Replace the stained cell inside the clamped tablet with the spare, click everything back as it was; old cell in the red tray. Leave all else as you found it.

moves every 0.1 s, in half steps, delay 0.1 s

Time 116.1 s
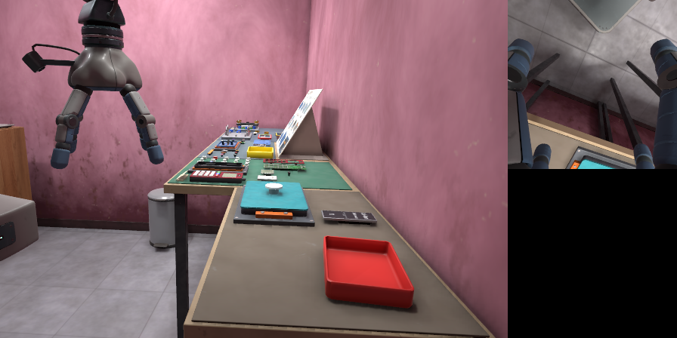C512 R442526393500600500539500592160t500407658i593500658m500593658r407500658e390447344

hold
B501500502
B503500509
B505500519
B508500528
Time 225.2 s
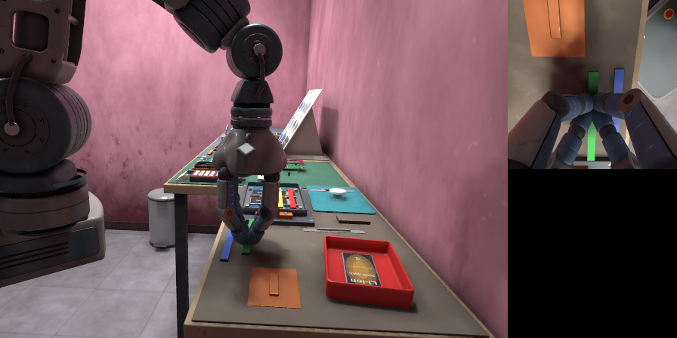C512 R500552376500600500433500574001t500490659i512500659m500511659r489500659e440447365

R514460565
R519484589
R522498605
R522502611
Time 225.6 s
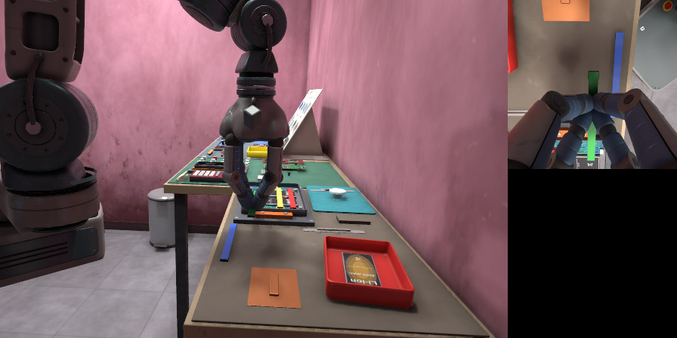C512 R502543389500600500433501574001t500490659i512500659m500511659r489500659e440447368

R520500612
R522500611
R521504604
R519512592
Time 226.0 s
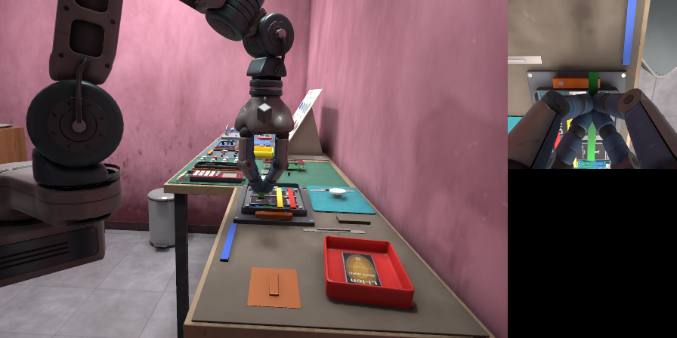C512 R507543413500600499433501574001t500490659i512500659m500511659r489500659e450448380

R513528560
R506540529
R501528507
hold
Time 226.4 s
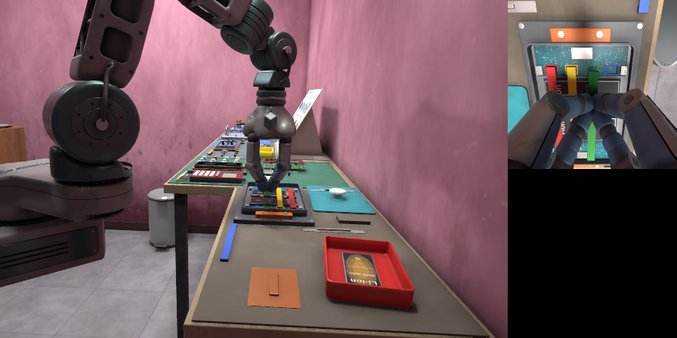C512 R510548427500600499433500574001t500490659i512500659m500511659r489500659e458450389

hold
hold
R500508497500498500500
R500516497500496500500
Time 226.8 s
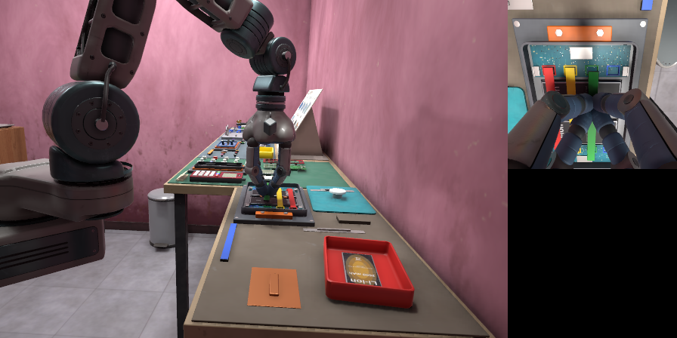C512 R509549427500600500433500574001t500490659i512500659m500511659r489500659e458450389

R500516497
R500512500
R500506500
hold
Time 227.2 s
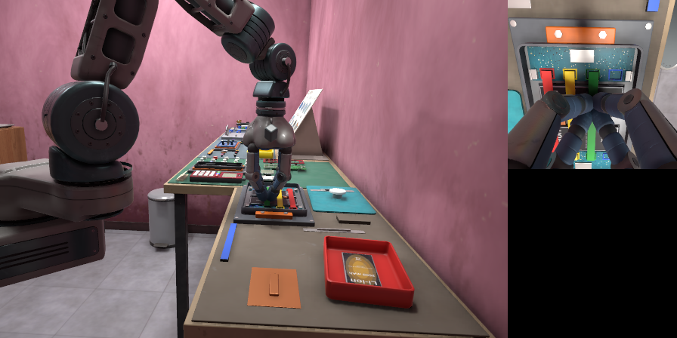C512 R510552427500600500432500573001t500490659i512500659m500510659r489500659e459450390

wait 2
Rt500505496i494500495m500493495r507500495
Rt500496498i502500498m500503497r498500497
R500504500t500490498i508500498m500509498r491500498
Ri508500499m500509499
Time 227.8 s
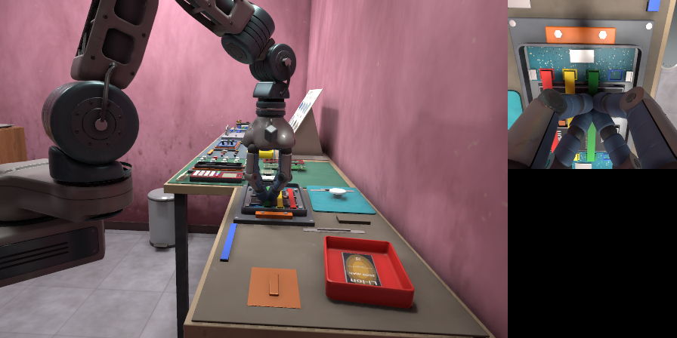C512 R510552426500600500432500573005t500488658i513500657m500512658r487500658e459450390

Rt500493500i506500500r493500500
hold
hold
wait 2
R500494500
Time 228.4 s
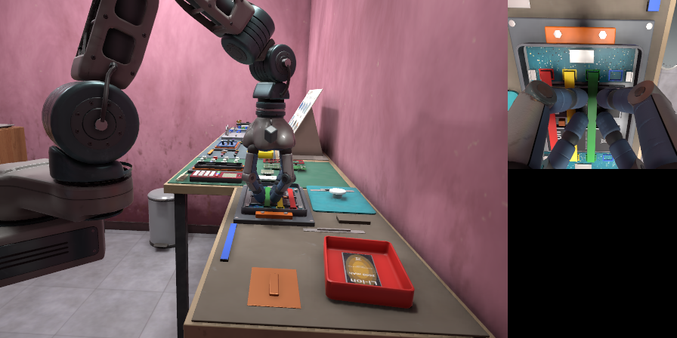C512 R510553427500600500432500573021t500479657i520500657m500520657r480500657e459450390

R498488501
R492488507
R488492513
R485496516
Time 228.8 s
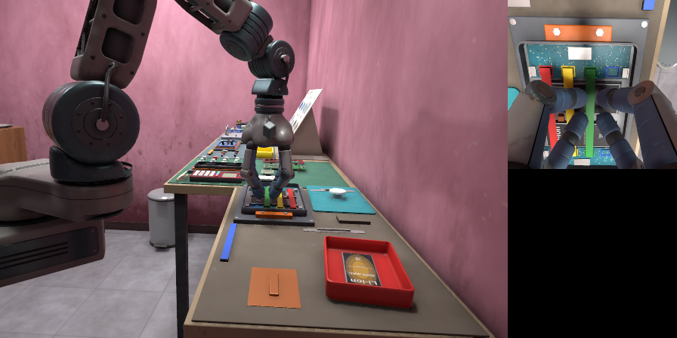C512 R509551427500600500432500573021t500479657i520500657m500520657r480500657e458450390

R486502515
R491510511
R497516505
R500516500
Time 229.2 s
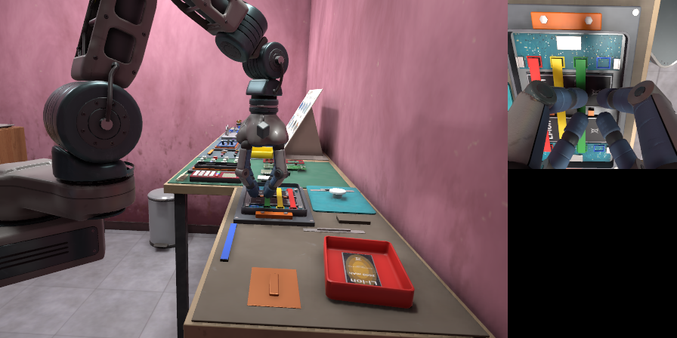C512 R506552430500600500432500573021t500479657i520500657m500520657r480500657e458450391

R500514500
R499520498
R499522498r499500501
R499524498t500501500i497500499m500497499r502500500
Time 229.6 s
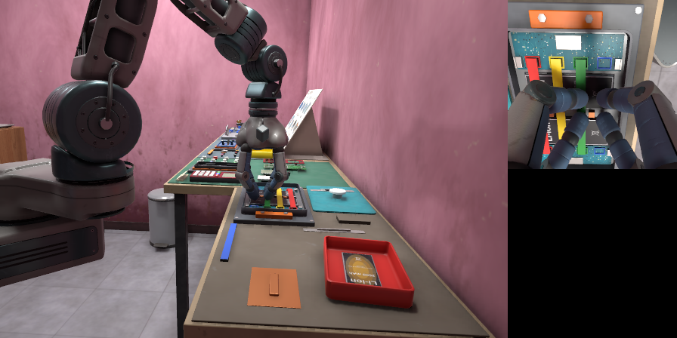C512 R506553430501600500432501573021t500480656i520500657m500520657r480500656e458450391

Rt500503499i493500497m500493497r506500498
hold
hold
R496500501
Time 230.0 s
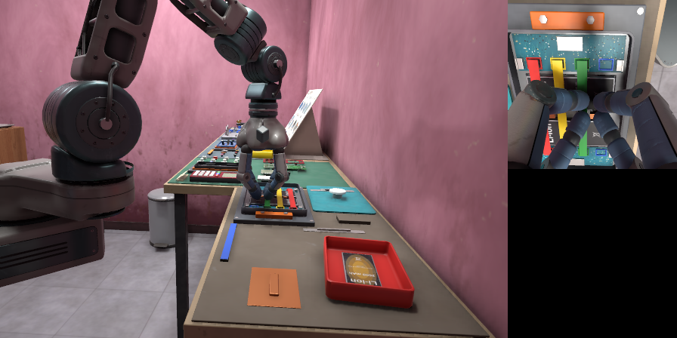C512 R507553430502600500432501573013t500482655i514500655m500514655r484500655e458450391

R496480501t500495503i506500503m500506503r494500503
R506474495501502502500t500498501i502500501m500502501r499500501
R514482485501506502500t500498502i506500503m500506503r495500503
R518496484
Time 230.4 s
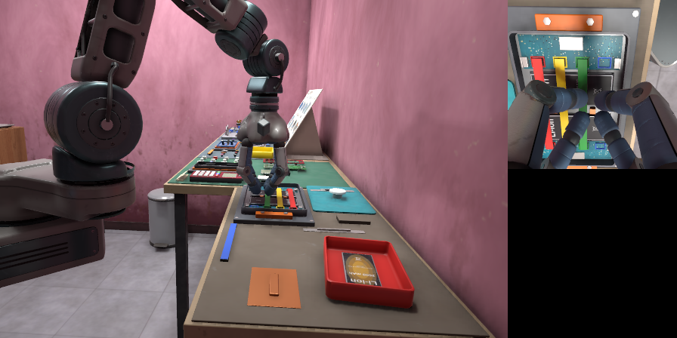C512 R507550429501600500432501574018t500480657i517500656m500516656r483500656e457450390

R518504487r497500501
R509510492
R503516497m500501500
R500516500
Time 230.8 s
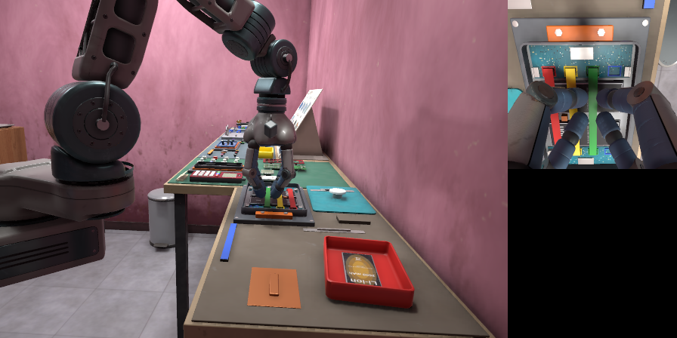C512 R510551427500600500433500575021t500480658i520500657m500520658r480500657e459450390

R500512500
R500506500
R500504500
hold
Rt500505500i495500500m500495500r504500500
hold
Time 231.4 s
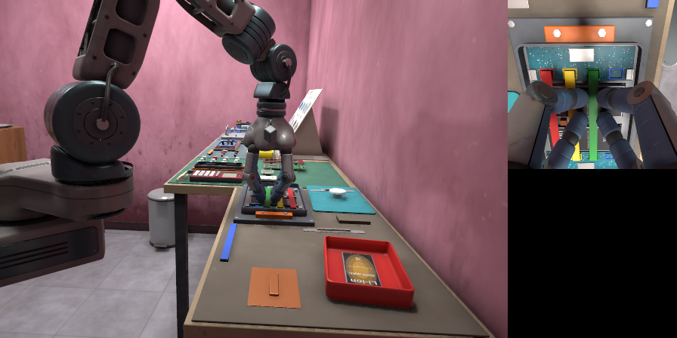C512 R510553427500600500433500575021t500480658i520500657m500520657r480500657e460450391

Rt500505500i495500500m500495500r504500500
Rt500505500i495500500m500495500r505500500
Rt500505500i495500500m500495500
Rt500505500i500500499m500499500r505500500
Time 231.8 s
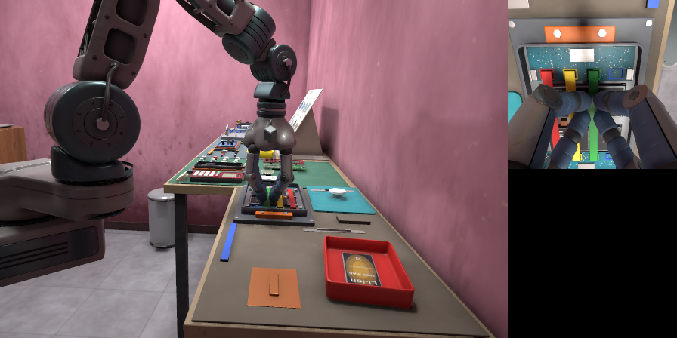C512 R510553427500600500433500575010t500486658i515500658m500515658r484500657e460450391

Rt500501500i501500500m500501500r505500500
Rr505500500
Rr506500500
Rt500501499i499500499m500499499r504500499
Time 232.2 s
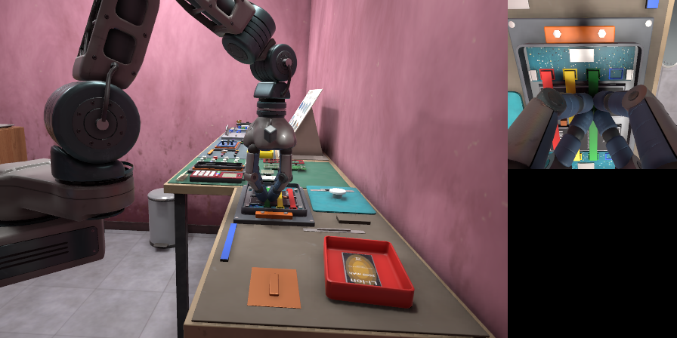C512 R510552427500600500433500575008t500488658i515500658m500515658r489500658e460450391

Rt500505498i494500497m500493497r505500497
Rt500507497i491500496m500490496r508500495
Rt500506497i491500496m500490496
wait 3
R499498498
R497490500
R497484500
R497480500
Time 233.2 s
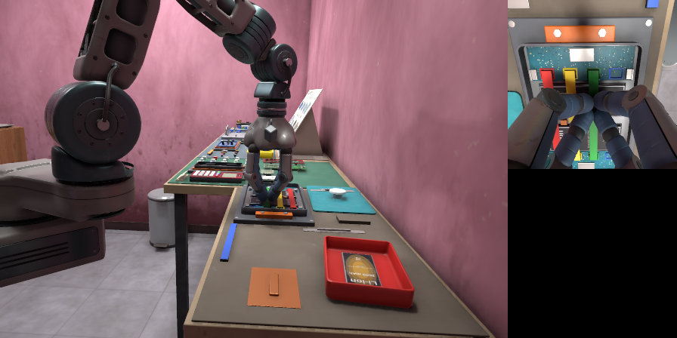C512 R510552427500600500433500575005t500489657i513500657m500513658r490500658e459450390

Rt500505498i494500497m500494497r507500496
hold
R500500500
hold
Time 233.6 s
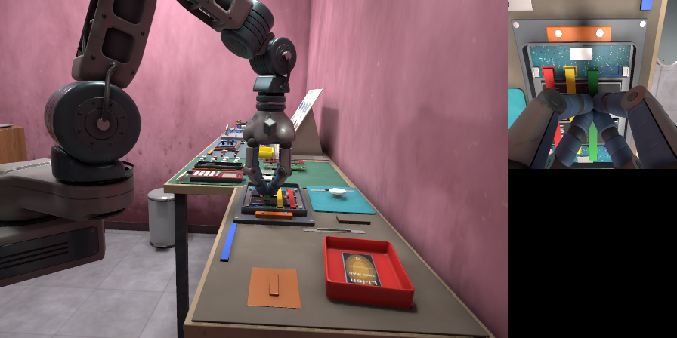C512 R509550427500600500433500575004t500490658i513500657m500513658r489500658e458450390

hold
R501508502
R501514502
R500516500
R500512500
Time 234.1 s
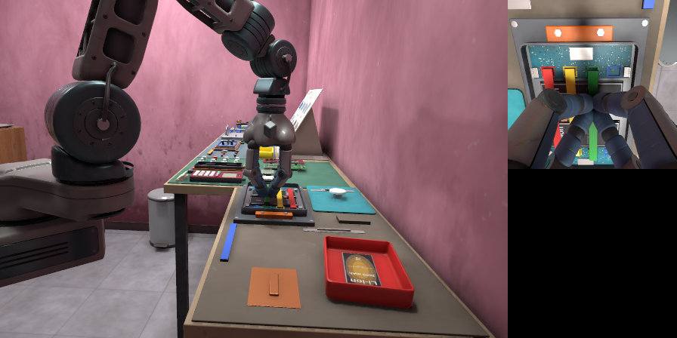C512 R510551427500600500433500575004t500490658i513500657m500513657r489500658e459450390

hold
R500502500
hold
hold
Rt500501498i497500498m500497497r503500497
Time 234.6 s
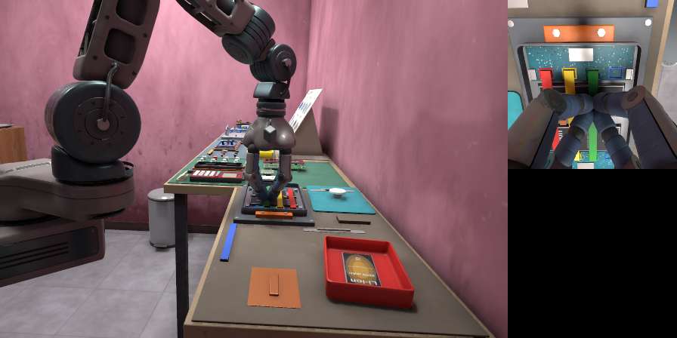C512 R510553427500600500433500575004t500490658i513500657m500513657r489500658e459450391

Rt500495499i503500499m500503499r496500499
Rt500491500i507500500m500507500r491500500
Rt500491501i507500501m500507501r491500501
hold
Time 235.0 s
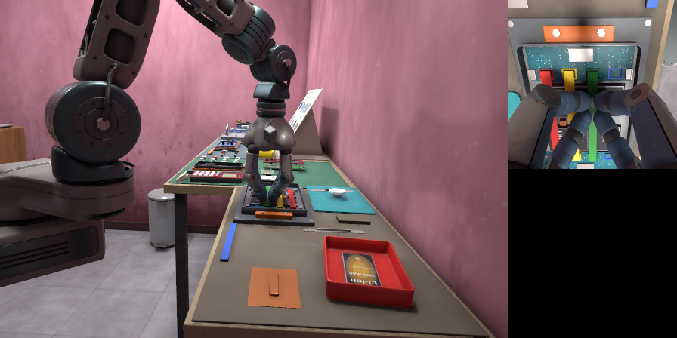C512 R510553427500600500433500575014t500483657i517500657m500517657r484500657e459450391

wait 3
Rr499500500
hold
hold
R500494500
R498488501t500499500
R494488505
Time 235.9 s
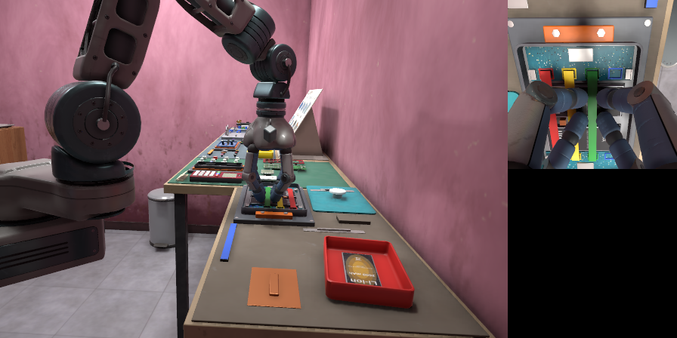C512 R510552427500600500433500575021t500480658i520500657m500520657r479500657e459450391

R489492512t500501500
R485498516t500501500
R483502514
R489510509
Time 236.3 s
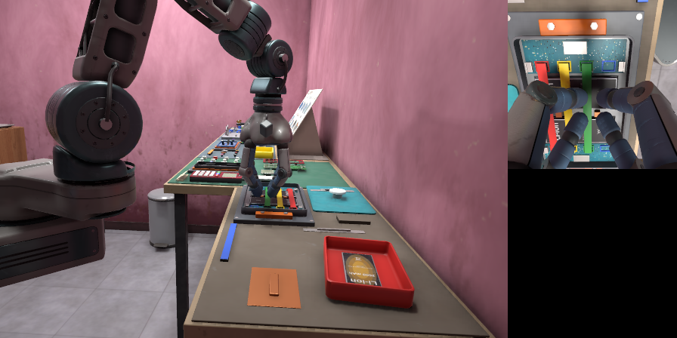C512 R508550429500600500433500575021t500480658i520500657m500520657r479500658e458450391

R497514503
R500516500
R500516500
R500520500t500499500
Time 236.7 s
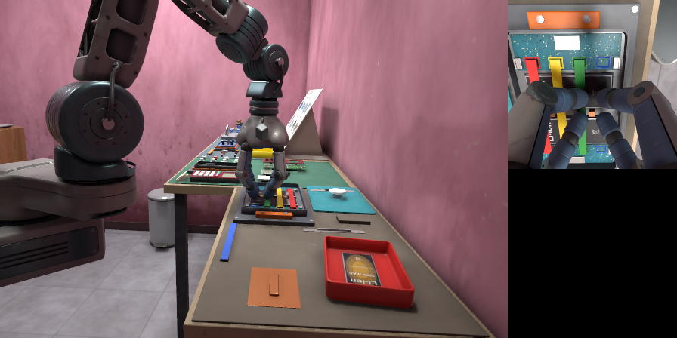C512 R506552430500600500433500575021t500480657i520500657m500520657r480500657e458450391

R500524500
hold
hold
R500498500t500495502i504500501m500503500r496500502
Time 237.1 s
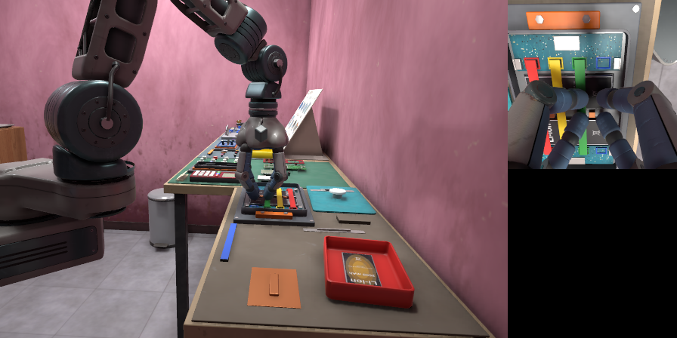C512 R506553430501600500434501575021t500480656i520500657m500520657r480500656e458450392

R499474496t500494502i505500501r495500502e490500482
R493450480i504500500m500503500
R486444456t500501499i498500499m500499499r501500499
R482464431t500506497i492500497m500493497r508500497
